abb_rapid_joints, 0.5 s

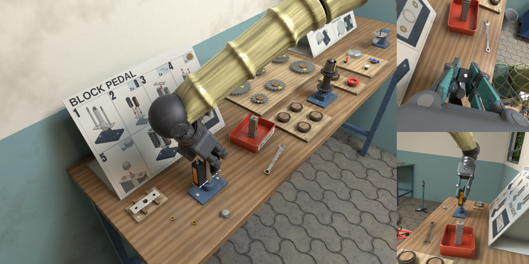R joints 138 18 34 97 127 88 159, 715 -209 109, -21 -46 -86, -91 40 0, 22. Torso joints 485. Camera 525 294 667, 31 -68 -66, -93 -37 -6
MoveAbsJ [138.4,18.4,34.2,97.4,126.6,87.9,158.6], vmax, fine, tool0;
g_MoveTo 22.3;
Set_torso [485.1];

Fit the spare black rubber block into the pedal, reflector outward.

MoveAbsJ [138.1,18.3,34.1,97.6,126.3,87.4,158.8], vmax, fine, tool0;
g_MoveTo 12.6;
